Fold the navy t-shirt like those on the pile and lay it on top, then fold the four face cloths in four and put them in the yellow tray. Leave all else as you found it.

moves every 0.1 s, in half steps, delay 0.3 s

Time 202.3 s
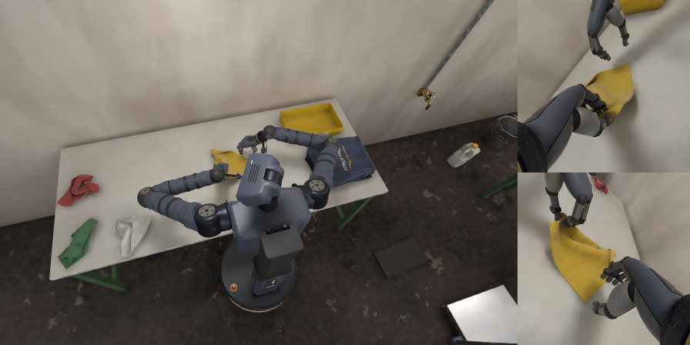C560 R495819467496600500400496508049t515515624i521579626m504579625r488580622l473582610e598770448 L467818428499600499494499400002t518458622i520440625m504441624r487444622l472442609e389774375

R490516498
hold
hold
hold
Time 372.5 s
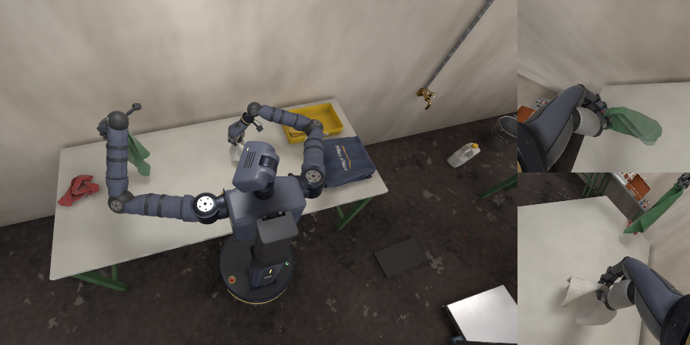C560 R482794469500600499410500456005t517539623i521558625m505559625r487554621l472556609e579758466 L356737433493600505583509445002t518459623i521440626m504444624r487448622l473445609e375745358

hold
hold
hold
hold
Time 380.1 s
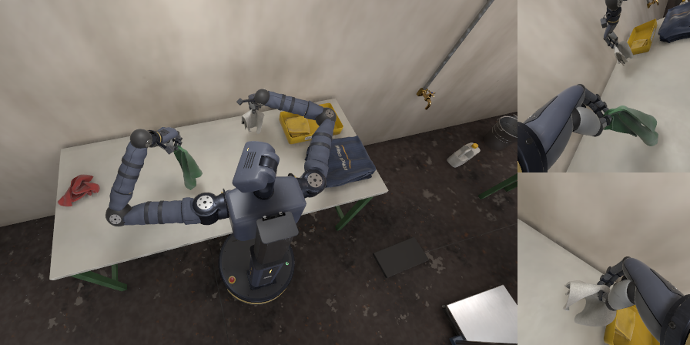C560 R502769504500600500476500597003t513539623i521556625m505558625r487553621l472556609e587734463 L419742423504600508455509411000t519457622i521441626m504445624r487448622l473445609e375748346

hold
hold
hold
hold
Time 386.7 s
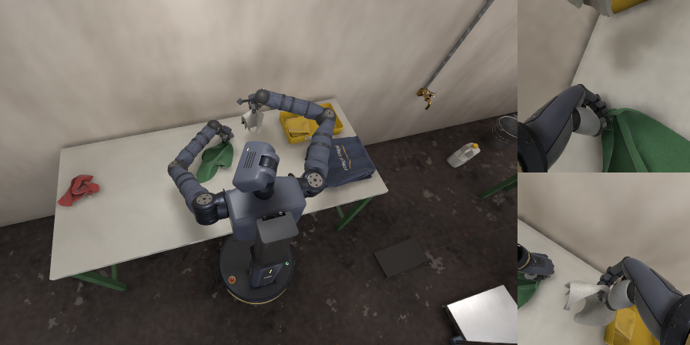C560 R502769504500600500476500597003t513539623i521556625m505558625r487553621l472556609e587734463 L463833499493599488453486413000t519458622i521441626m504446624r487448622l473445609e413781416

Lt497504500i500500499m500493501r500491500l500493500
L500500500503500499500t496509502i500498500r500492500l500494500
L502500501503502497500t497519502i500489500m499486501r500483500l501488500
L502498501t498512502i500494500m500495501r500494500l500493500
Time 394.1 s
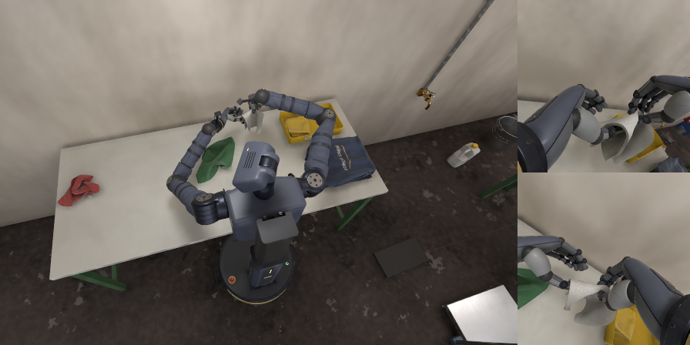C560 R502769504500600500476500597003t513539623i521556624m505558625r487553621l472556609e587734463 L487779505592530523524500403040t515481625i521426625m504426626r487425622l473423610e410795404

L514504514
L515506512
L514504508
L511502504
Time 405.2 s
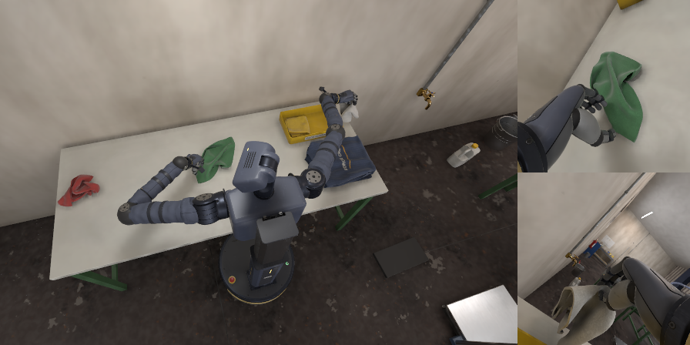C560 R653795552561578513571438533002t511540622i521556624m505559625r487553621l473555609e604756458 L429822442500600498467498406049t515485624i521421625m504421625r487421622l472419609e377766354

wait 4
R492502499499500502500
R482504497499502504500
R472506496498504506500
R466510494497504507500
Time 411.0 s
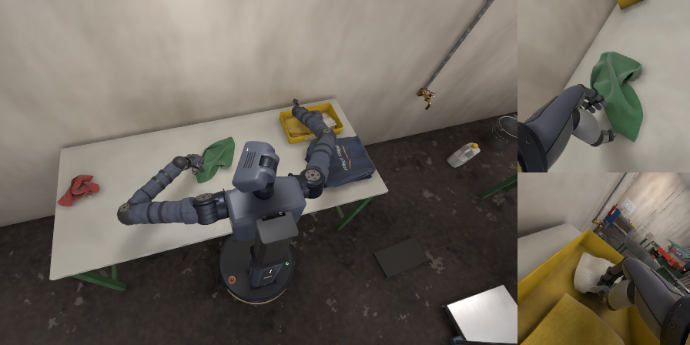C560 R606832542528596508592471527002t511540622i521556624m505558624r487553621l473555609e597767460 L429822442500600498467498406049t514485624i521421625m504421625r487421622l472419609e377766354

R498498499496500509500t501493500i500507500m500505500r500506500
R498498499498500510500t500491500i500512500m500511500r500509500l501509500
R498498499498500512500t500498500i500507500m500506500r500503500l500505500
R498498499496500511500t500492500i500513500m500513500r500508500l500510500
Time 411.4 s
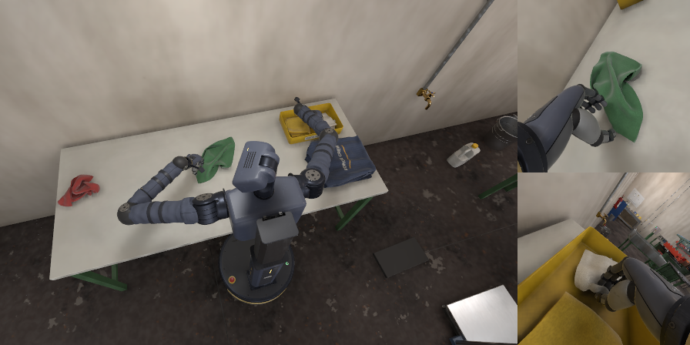C560 R605831541520598506594479528016t515532625i521562625m504562625r487562621l472563609e599766459 L429822442500600498467498406049t514485624i521421625m504421625r487421622l472419609e377766354

R498498499496502509500t500494500i500510500m500510500
R498498499m500509500
R500500500499500502500
R501500498i500501500m500501500
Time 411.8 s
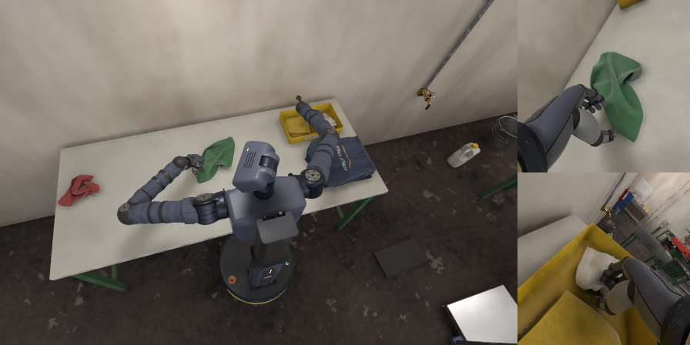C560 R604831541512599503595487528033t515525625i521573625m504572625r487570622l472571610e600765458 L429822442500600498467498406049t514485624i521421625m504421625r487421622l472419609e377766354

Ri500499500m500499500
Ri500498500m500498500
R500500500t500502500i500501500m500502500
R496492499t500508499i500498500m500499500
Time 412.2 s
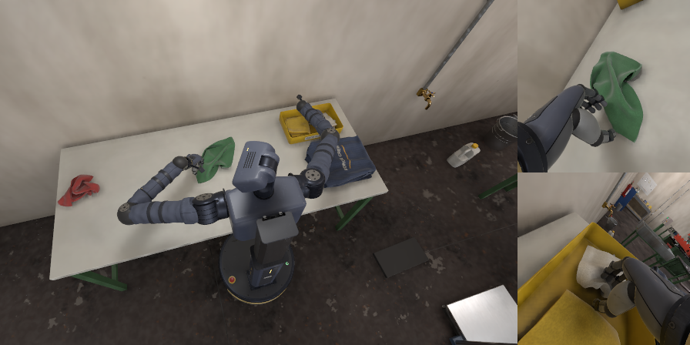C560 R604831541510599502596490528046t515519624i521580625m504580625r487574622l472576609e600765458 L429822442500600498467498406049t514485624i521421625m504421625r487421622l472419609e377766354

R490484498t500501500i500499500m500499500
R486472497501498503500t500504499i500496500m500497500r500499500l500499500
R482464495501496503500t500505499i500496500m500497500
R484456492500490500500t500503499e522472493
R485450490501484498500t500496500i500499500m500499500r500502500l500502500
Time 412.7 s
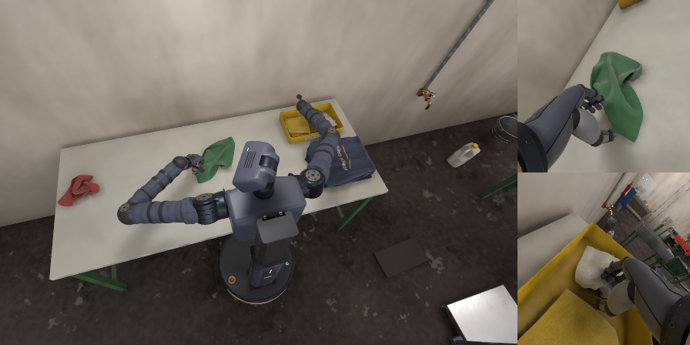C560 R603829541510599502596490528040t515524624i521579625m504579625r487574622l472576609e601764458 L429822442500600498467498406049t515485624i521421625m504421625r487421622l472419609e377766354

R485448488501482498500t500491501i500501500r500504500l500503500
R486450486500480500500t500491501i500502500l500503500
R484450485498476499500r500502500
R483452483498472499500
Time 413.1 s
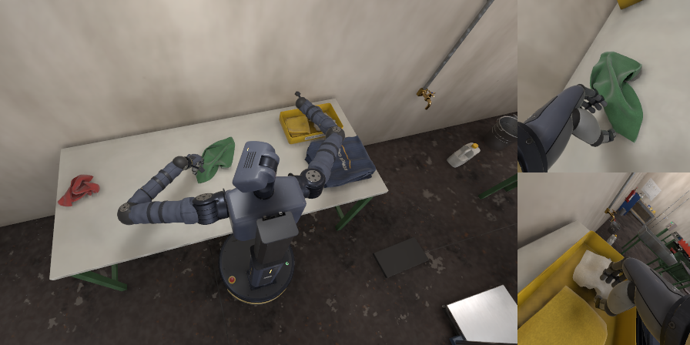C560 R599820539510599504593490535035t515526623i521575625m504576625r487574622l472576610e606759457 L429822442500600498467498406049t514485624i521421625m504421625r487421622l472419609e377766354

R482452480500470500500
R485454477500470500500
R485458477500474500500
R484464479499478502500
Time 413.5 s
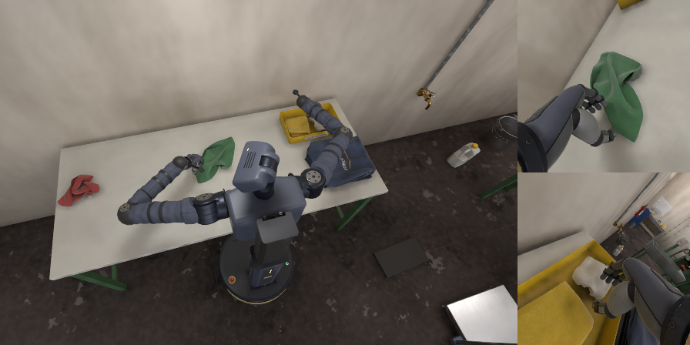C560 R596809536509599505585489551045t515517624i521577625m504576625r487577622l472579610e613754452 L429822442500600498467498406049t514485624i521421625m504421625r487421622l472419609e377766354

R487472482499482502500
R492482486500486500500e518488487
R496490494
hold
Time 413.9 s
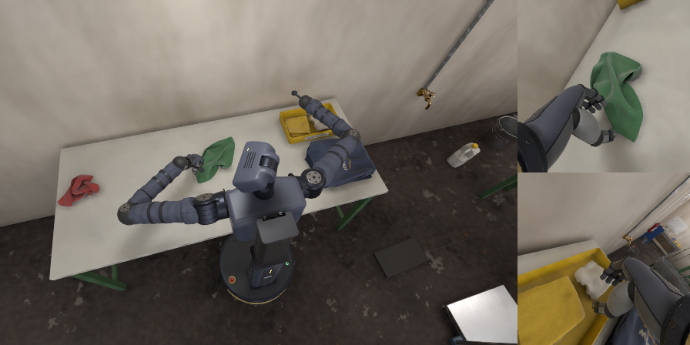C560 R592800531508599508573489567045t515517624i521577625m504576625r487577622l472579610e620751447 L429822442500600498467498406049t515485624i521421625m504421625r487421622l472419609e377766354

hold
hold
R499500485
R499498470500498500500
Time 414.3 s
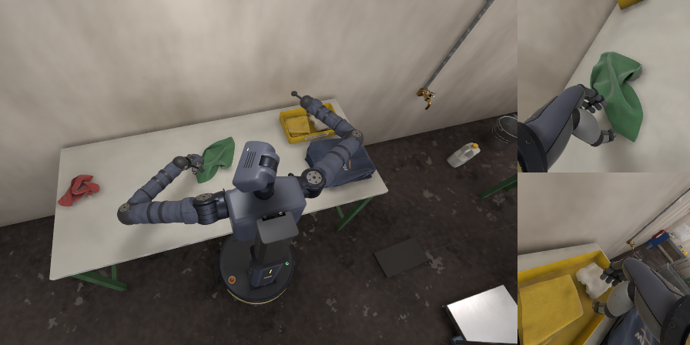C560 R591797530508599508569489571045t515517624i521577625m504576625r487577622l472579610e622750445 L429822442500600498467498406049t514485624i521421625m504421625r487421622l472419609e377766354

R499496452
R497496439500498500500
R497496428501496498500
R496496421
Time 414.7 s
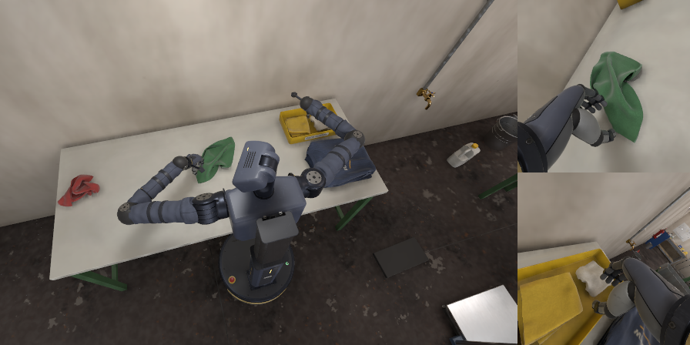C560 R591797526507599508569489572045t515517624i521577625m504576625r487577622l472579610e624750443 L429822442500600498467498406049t514485624i521421625m504421625r487421622l472419609e377766354

R497496418500496500500
R496494419500496500500
R497494424
R497496435499498497500
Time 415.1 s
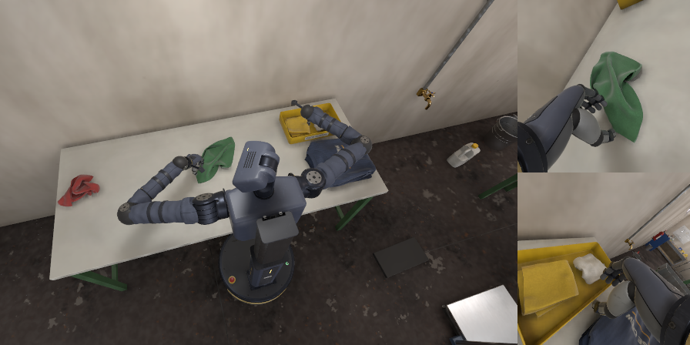C560 R590796511508599509567488573045t515517624i521577625m504576625r487577622l472579610e631750435 L429822442500600498467498406049t515485624i521421625m504421625r487421622l472419609e377766354

R498498450
R499498463
R499500480
hold
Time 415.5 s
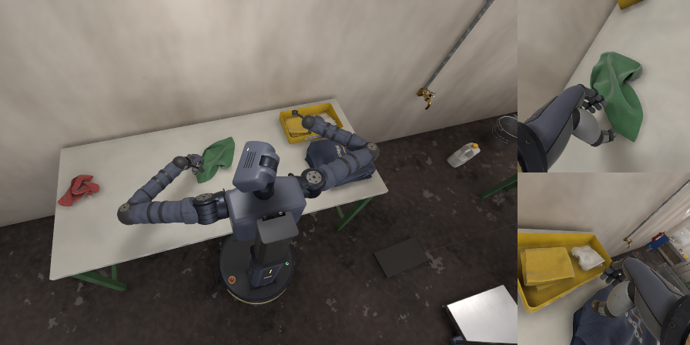C560 R589795495509599510565486575045t515517624i521577625m504576625r487577622l472579610e637750427 L429822442500600498467498406049t515485624i521421625m504421625r487421622l472419609e377766354

hold
R500500500500498500500
hold
hold
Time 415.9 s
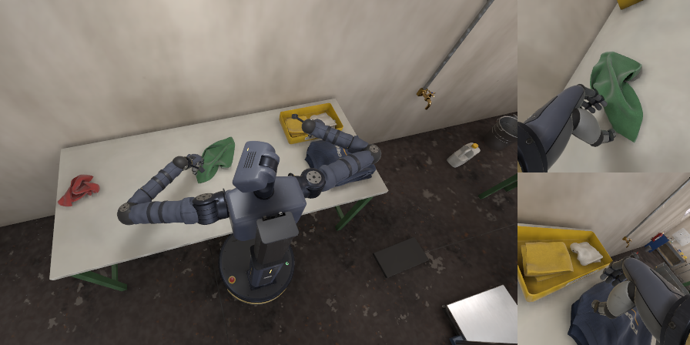C560 R589795490509599510565487575045t515517624i521577625m504576625r487577622l472579610e638750425 L429822442500600498467498406049t515485624i521421625m504421625r487421622l472419609e377766354

R504500512500504500500
R509500527500508500500
R515502540503510499500
R520504548503514497500e484494524 Le500502500
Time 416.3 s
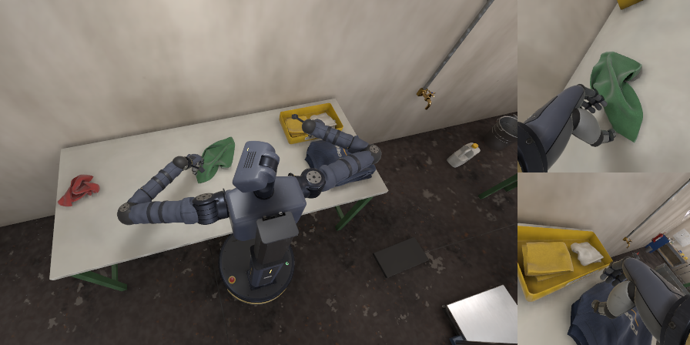C560 R589795490509599510564487575045t515517624i521577625m504576625r487577622l472579610e638750424 L429822442500600498467498406049t515485624i521421625m504421625r487421622l472419609e377766354

R522506555503516497500
R523506562503518497500
R523512562503518497500
R522514562503518497500
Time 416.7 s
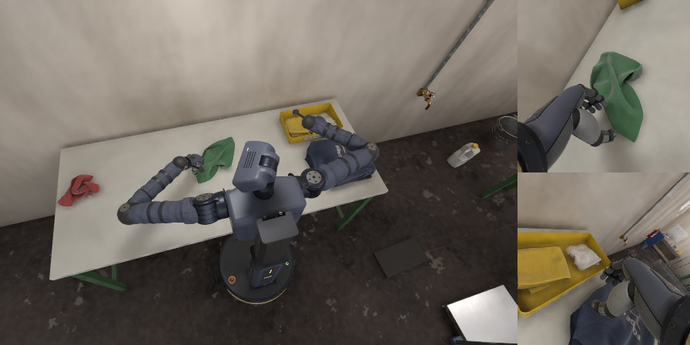C560 R592795498511599510570485570045t515517624i521577625m504576625r487577622l472579610e636750429 L429822442500600498467498406049t515485624i521421625m504421625r487421622l472419609e377766354

R520516559503518497500
R519516556503518497500
R520516555503518497500
R518518554503518497500
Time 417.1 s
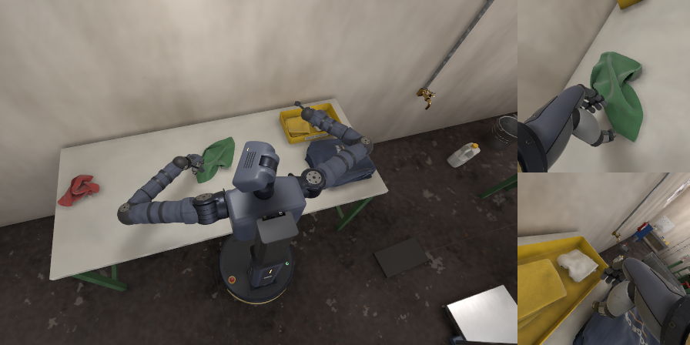C560 R598798512514598510579483559045t515517624i521577625m504576625r487577622l472579610e630750436 L429822442500600498467498406049t515485624i521421625m504421625r487421622l472419609e377766354

R517524556503518497500
R517528558504516495500e455506539
R517536558502516494500
R515542555502516494500
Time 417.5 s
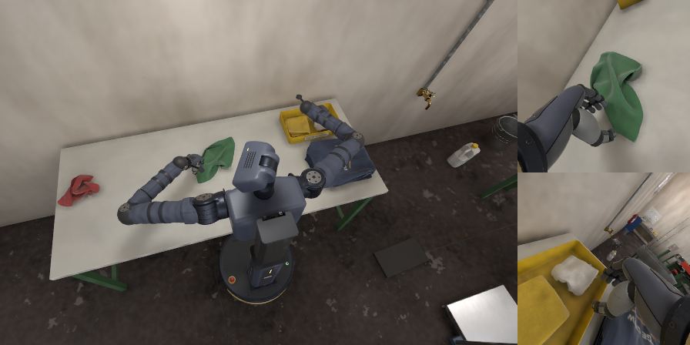C560 R602801524518598509586480547045t515517624i521577625m504576625r487577622l472579610e623752445 L429822442500600498467498406049t515485624i521421625m504421625r487421622l472419609e377766354

R513550545504516495500
R510552536503514497500
R508554524501510496500
R506556513501506498500
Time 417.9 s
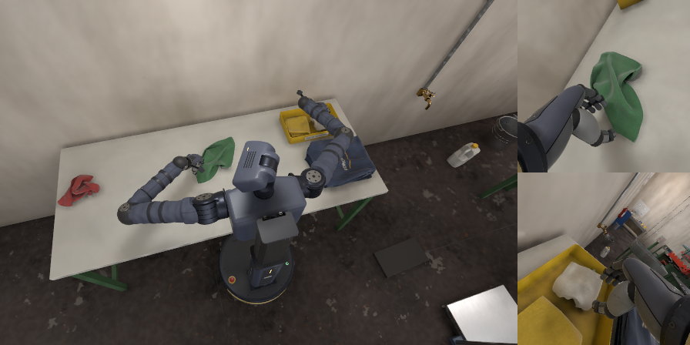C560 R606809537522597508590477536045t515517624i521577625m504576625r487577622l472579610e611755453 L429822442500600498467498406049t515485624i521421625m504421625r487421622l472419609e377766354

R504556506
R503554503502502501500
R501544503
R499530502
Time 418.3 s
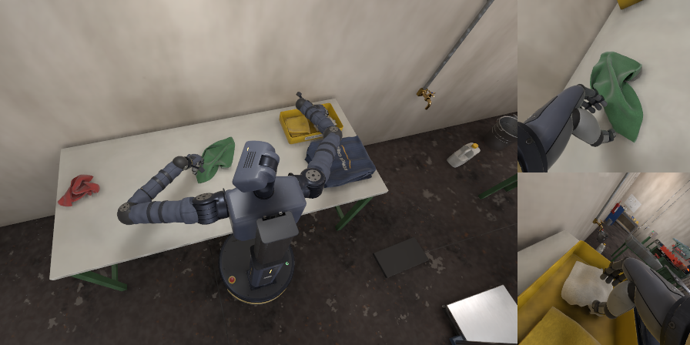C560 R608821542525597507593475528045t515517624i521577625m504576625r487577622l472579610e602762458 L429822442500600498467498406049t514485624i521421625m504421625r487421622l472419609e377766354

R500516500501500498500
hold
hold
hold
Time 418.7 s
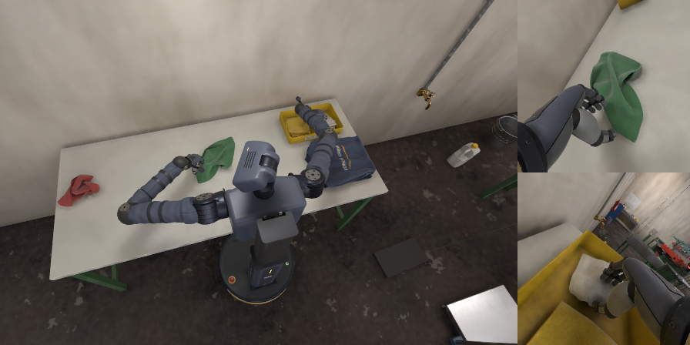C560 R608831543524597507593475527045t515517624i521577625m504576625r487577622l472579610e598767459 L429822442500600498467498406049t514485624i521421625m504421625r487421622l472419609e377766354

R498496499
R496490499501500496500t500501500r500497500l500498500
R492486499502500494500t500506500i500498500m500499500r500494500l500495500e498488506
R490484498501500492500t501510499i500496500m500498500r500495500
R488486498502500490500t501515497i500493499m500496499r500497500
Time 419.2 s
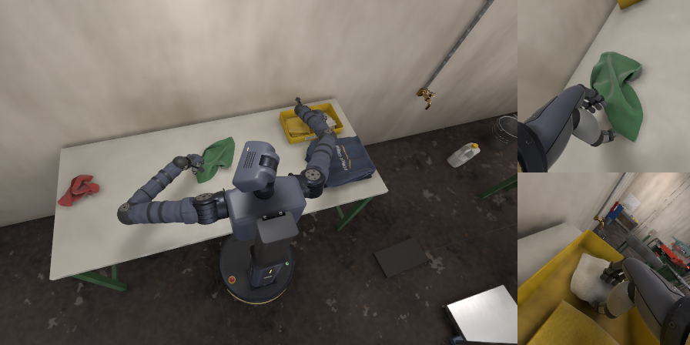C560 R608831543525597508593474527045t515517624i521577625m504576625r487577622l472579610e598767459 L429822442500600498467498406049t514485624i521421625m504421625r487421622l472419609e377766354

R488490498504500491500i500493499m500496499r500497500l500497500
R489494496504500491500t499493501i500501500m500500501r500503500l500503500
R487498495502500488500t499490502i500503501m500500501r500502500l500502500
R487508495503500486500t499490502r500503500
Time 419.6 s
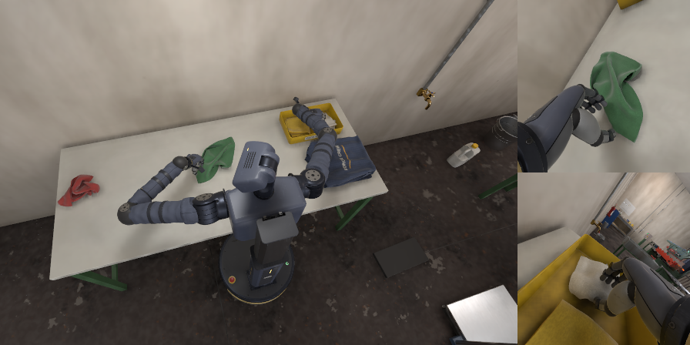C560 R606828543531595509591468526033t516526623i521573625m504574625r487572622l472574610e597765460 L429822442500600498467498406049t514485624i521421625m504421625r487421622l472419609e377766354

R489514496503502486500t500497501i500500501r501500500
R492516499502502488500r500499500
R496518499501500492500t500501500l501499500
R502518501t500501500m500499500
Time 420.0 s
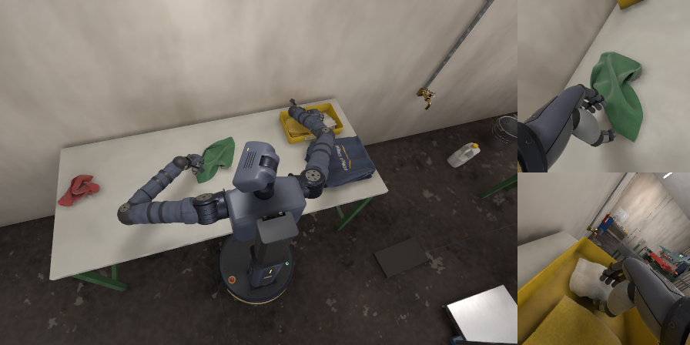C560 R604828542539591511588459526037t515521624i521573625m504573625r487574622l472576610e595766461 L429822442500600498467498406049t514485624i521421625m504421625r487421622l472419609e377766354

R506514500501500498500
R510508502
R510504502
R509502504
